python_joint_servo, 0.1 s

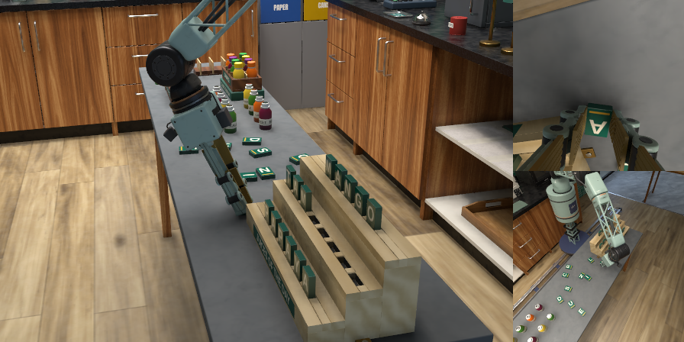R joints 27 70 64 -3 70 -5, 786 -406 31, -38 14 -91, -35 -94 0, 35. Torso joints 226. Camera 1034 858 642, -20 -90 -39, -97 23 -2
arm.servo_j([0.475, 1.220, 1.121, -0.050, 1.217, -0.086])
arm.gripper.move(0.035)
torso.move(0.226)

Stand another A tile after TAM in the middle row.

arm.servo_j([0.471, 1.217, 1.121, -0.062, 1.218, -0.108])
arm.gripper.move(0.026)
